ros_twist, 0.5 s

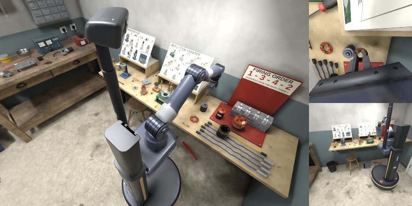R 666 -46 977, -3 5 -100, 95 31 -1, 15. Base. Camera -294 -293 1771, 52 45 -73, 66 -75 0

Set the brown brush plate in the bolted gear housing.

twist: {linear: {x: -0.163, y: 0.177, z: 0.131}, angular: {x: -0.03, y: 0.06, z: -0.34}}
gripper: {position: 0.018}
cmd_vel: {linear: {x: 0.000, y: 0.000}, angular: {z: 0.000}}
